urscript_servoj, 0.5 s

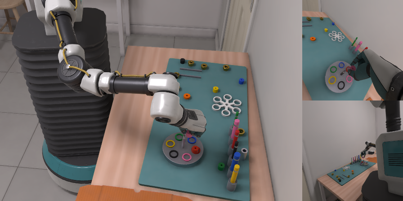R joints 25 69 66 92 -77 -31, 441 -610 135, -4 20 -98, 98 21 0, 3, tips 16 36 124, 15 64 125, 7 44 65, -10 42 58, -22 41 53. Torso joints 315. Base. Camera 257 -1328 970, 6 72 -69, 100 -8 0
servoj([0.4443, 1.2030, 1.1589, 1.5978, -1.3377, -0.5426])
rq_move(246)
set_thumb([0.016, 0.036, 0.124])
set_index([0.015, 0.064, 0.125])
set_middle([0.007, 0.044, 0.065])
set_ring([-0.010, 0.042, 0.058])
set_little([-0.022, 0.041, 0.053])
set_torso([0.315])
set_base([0.000, 0.000, 0.0000])

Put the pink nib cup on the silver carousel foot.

servoj([0.5538, 1.0796, 0.8611, 1.4852, -1.3332, -0.7791])
rq_move(255)
set_thumb([0.016, 0.045, 0.121])
set_index([0.017, 0.054, 0.122])
set_middle([0.007, 0.045, 0.063])
set_ring([-0.011, 0.043, 0.057])
set_little([-0.022, 0.042, 0.052])
